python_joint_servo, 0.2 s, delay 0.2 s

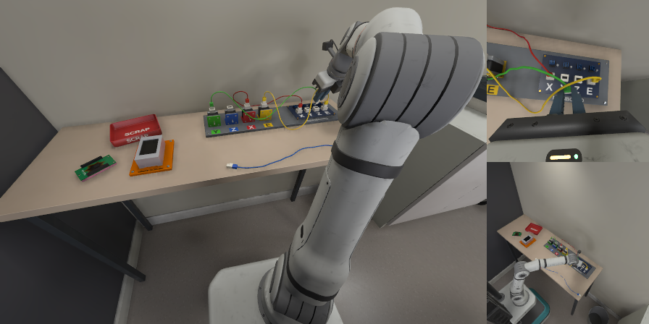R joints 31 12 87 14 57 -51, 586 -263 99, 46 -4 -89, 22 -96 15, 13. Torso joints 226. Base. Head -10 45. Camera 4 135 400, 70 -13 -71, -18 -98 0
arm.servo_j([0.542, 0.217, 1.511, 0.248, 0.991, -0.891])
arm.gripper.move(0.013)
torso.move(0.226)
base.move(0.000, 0.000, 0.000)
head.move(-0.183, 0.785)

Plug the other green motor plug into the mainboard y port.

arm.servo_j([0.566, 0.206, 1.634, 0.515, 0.777, -0.910])
arm.gripper.move(0.000)
